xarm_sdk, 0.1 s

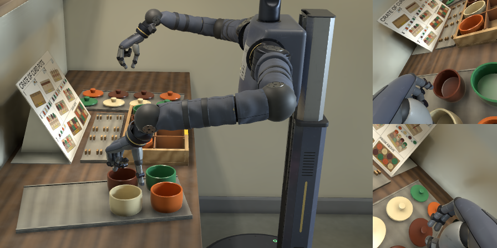R 557 -407 153, 1 1 -100, 98 19 1, 15, tips 15 32 125, 24 61 125, 6 62 125, -10 40 66, -21 39 60. L 473 479 95, 0 0 -100, -71 70 0, 66, tips 15 8 124, 15 -102 125, 7 -44 74, -10 -40 66, -21 -39 59. Base. Camera 327 1789 762, -1 -93 -37, -100 0 2
right.set_servo_cartesian([556.6, -407.2, 152.9, 179.5, -0.2, 101.1])
right.set_gripper_position(129)
right.move_thumb(15.0, 31.9, 124.8)
right.move_index(24.3, 61.2, 125.1)
right.move_middle(6.1, 61.6, 125.5)
right.move_ring(-9.6, 40.0, 65.9)
right.move_little(-21.1, 39.4, 59.8)
left.set_servo_cartesian([473.0, 479.0, 94.9, -179.8, 0.0, -134.4])
left.set_gripper_position(588)
left.move_thumb(14.9, 8.4, 124.1)
left.move_index(15.2, -102.0, 124.9)
left.move_middle(6.6, -43.9, 73.8)
left.move_ring(-10.2, -40.3, 66.0)
left.move_little(-21.2, -39.1, 59.5)
base.move(0.0, 0.0, 0.0)

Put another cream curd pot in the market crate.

right.set_servo_cartesian([556.8, -407.2, 152.7, 179.5, -0.2, 101.1])
right.set_gripper_position(132)
right.move_thumb(15.1, 31.5, 124.8)
right.move_index(24.5, 61.4, 125.1)
right.move_middle(6.0, 62.1, 125.4)
right.move_ring(-9.6, 39.9, 65.8)
right.move_little(-20.9, 39.5, 59.8)
left.set_servo_cartesian([473.6, 510.4, 90.0, -180.1, 0.1, -134.5])
left.set_gripper_position(587)
left.move_thumb(14.9, 7.8, 123.9)
left.move_index(15.2, -101.6, 125.2)
left.move_middle(6.6, -43.9, 73.9)
left.move_little(-21.6, -39.2, 58.9)
base.move(0.1, 0.0, 0.0)
